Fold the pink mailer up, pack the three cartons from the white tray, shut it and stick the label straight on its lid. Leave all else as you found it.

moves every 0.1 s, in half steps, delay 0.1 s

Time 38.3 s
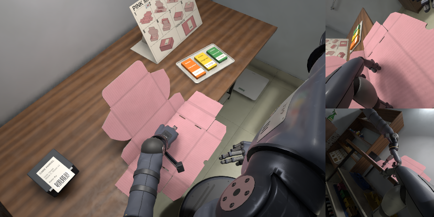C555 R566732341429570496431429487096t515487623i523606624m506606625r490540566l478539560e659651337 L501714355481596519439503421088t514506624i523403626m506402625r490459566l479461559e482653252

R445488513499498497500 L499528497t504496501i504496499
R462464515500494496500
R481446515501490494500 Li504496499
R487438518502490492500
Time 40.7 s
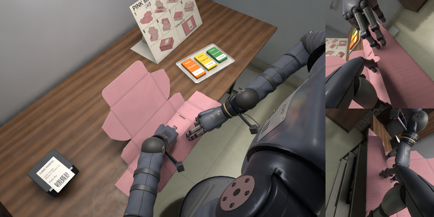C555 R538707363473595515413482454096t515490624i523603625m506607625r490540566l478539560e633641414 L500714355481596518439502421090t514505624i524398625m506402625r490459566l479461559e482653252

R554506453477516524500t500496499i500503499m500498500r500500501l501500500e593508423 Li502504500
R553500459480512515500e580494436 Li502505500
R550484471479508501500m500509499l500500502e557476470 Lt505491502
R535464492481504489500 Li501506501
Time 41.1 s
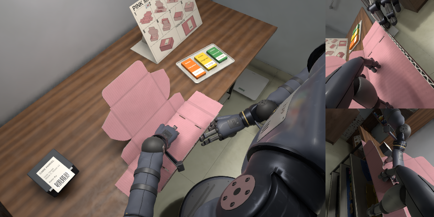C555 R549706354460592503413463468085t515499626i523599626m506599626r490540565l479539559e652642401 L501714355480596518439502421091t514506624i524399624m506402625r490459566l479461559e482653253

R520452514484500477500 Lt505490502i501506502
R505464536491510473500 Li501507503
R492488549495524478500 Li501508503
R482504551499534484500 Lt505489502i501508502
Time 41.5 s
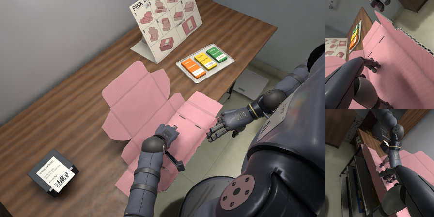C555 R554698355472596494407472476096t515491624i523602625m506602625r490540566l479539560e651632409 L501714355481596518439502421091t515506624i524399624m506402625r490459566l479461559e482653253

R478508554500536487500
R478508554501536489500 Li501509502
R479508557503538490500 Lt506488502
R485510548503538495500 Li501510502
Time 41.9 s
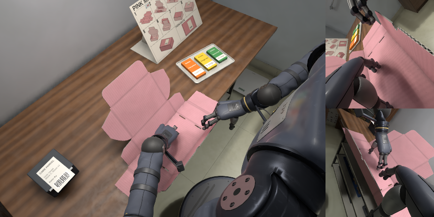C555 R551699366481598500402481500096t515491624i523602625m506602625r490540566l479539560e649635409 L501714355481596518439502421091t514506624i524399625m506402625r490459566l479461559e482653252

R492512539504538502500
R499512530504538506500e512524466 Li500511502
R501514525505536509500e514524462 Lt506487502
R502514523506536512500e515526456 Li500512502
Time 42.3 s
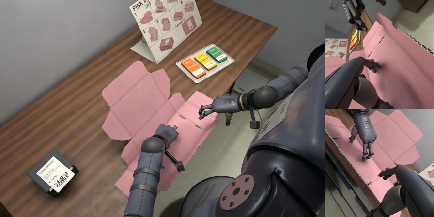C555 R550701375483598506406481528096t515491624i523602625m506602625r490540566l479539560e650640403 L501714355481596518439502421091t515506624i524400625m506402625r490459566l479461559e482653252

R503514521506536512500
R496512527506536512500 Li500513502
R488512530506534512500
R467506535504522506500 Lt506486502
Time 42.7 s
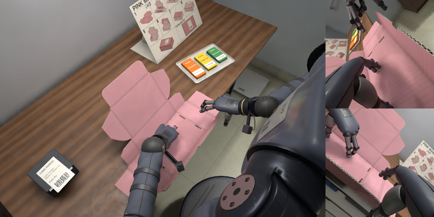C555 R550704380477596515418472551096t515491624i523602625m506602625r490540566l479539560e653646394 L501714355481596518439502421091t514506624i524400625m506402625r490459566l479461559e482653253

R446498538502510501500 Li501514502
R429496532499502497500 Lt507486502
R422502520495500493500e430538511
R422506500490500489500t501501500e420542506 Li500514501
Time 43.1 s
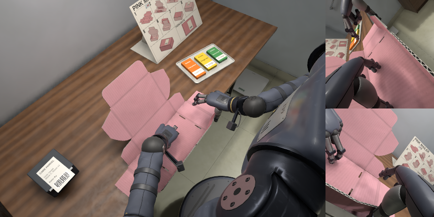C555 R543704386476595520425469559096t514490624i523602625m506602625r490540566l479539560e646653391 L501714355481596518439502421090t515506624i524400625m506402625r490459566l479461559e482653253

R427512480488500483500 Li500515501
R438520459482500478500t502502501
R451526445479500474500t503501501
R465528439479500474500 Li500515502
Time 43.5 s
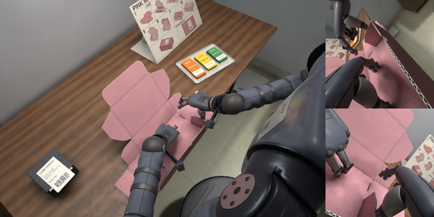C555 R528705385485598512423481560096t513491624i523602625m506602625r490540566l479539560e629662390 L501714355481596518439502421089t515506624i524401625m506402625r490459566l479461559e482653253

R478530440483500476500
R487522458488500483500t504500500
R495510482 Li500516503
Rt502499500
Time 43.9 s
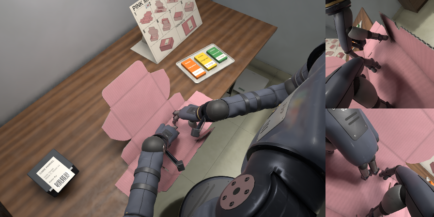C555 R522712371504600498421504561094t515493625i523602625m506602625r490540566l479539560e616668383 L501714355481596518439502421089t515505624i524401625m506402625r490459566l479461559e482653253

hold
Rt501498499 Li500516502
Rt499498499 Lt506486502
R496502503t499498499 Li500517502
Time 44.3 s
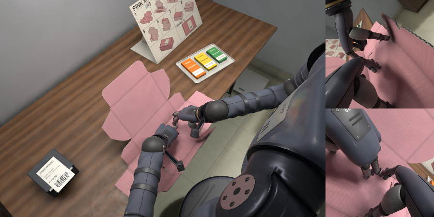C555 R522712370504600497421505561094t517493625i523602625m506602625r490540566l479539560e616668383 L501714355481596518439503421089t515505624i524401625m506402625r490459566l479461559e482653253

R496504505t498498499
R496504505t498498499
hold
hold
